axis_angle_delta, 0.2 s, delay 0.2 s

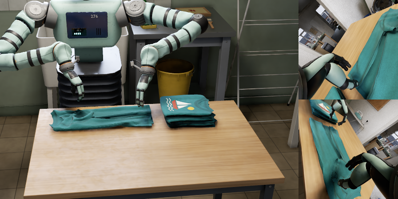R 391 -51 92, 0 -1 -100, 86 52 0, 39, tips 12 14 104, 18 65 106, 3 65 105. L 456 219 88, 0 1 -100, -95 32 0, 39, tips 12 -14 105, 18 -66 105, 3 -65 105. Base. Camera 2079 33 941, -88 12 -46, 12 99 2

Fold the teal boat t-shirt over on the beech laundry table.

right position: -0.1 0.0 -0.1; rotation: -0.01 0.00 1.00 12.4; gripper: 4.9; thumb: 0.0 -0.7 0.0; index: 0.0 0.7 0.0; middle: 0.0 0.7 0.0
left position: 1.5 -4.4 0.2; rotation: -0.03 0.00 -1.00 13.3; gripper: 4.9; thumb: 0.0 0.7 0.0; index: 0.0 -0.6 0.0; middle: 0.0 -0.7 0.0
base: 0.0 0.0 0.0
